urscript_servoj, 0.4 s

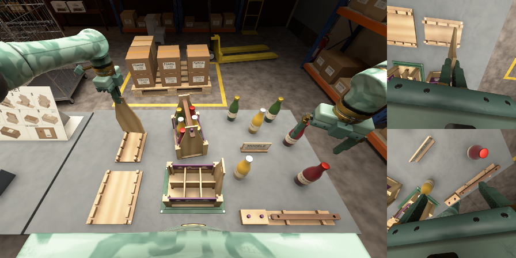R joints 112 78 -116 120 -120 98 -141, 360 -377 309, -1 0 -100, -48 -88 0, 110. L joints 96 31 -110 53 132 -96 132, 586 313 286, -4 1 -100, 99 -12 -4, 5. Torso joints 461. Base. Head 0 52. Camera 107 0 692, 62 0 -78, 0 -100 0
servoj([1.9534, 1.3620, -2.0312, 2.0872, -2.0906, 1.7125, -2.4597]) # right
rq_move(0) # right
servoj([1.6748, 0.5452, -1.9118, 0.9278, 2.3061, -1.6680, 2.2991]) # left
rq_move(243) # left
set_torso([0.461])
set_base([0.000, 0.000, 0.0000])
set_head([0.0002, 0.8999])

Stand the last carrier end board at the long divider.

servoj([1.9536, 1.3620, -2.0313, 2.0879, -2.0917, 1.7130, -2.4590]) # right
servoj([1.7610, 0.7082, -1.9070, 1.4173, 2.2309, -1.6562, 2.3143]) # left
rq_move(255) # left
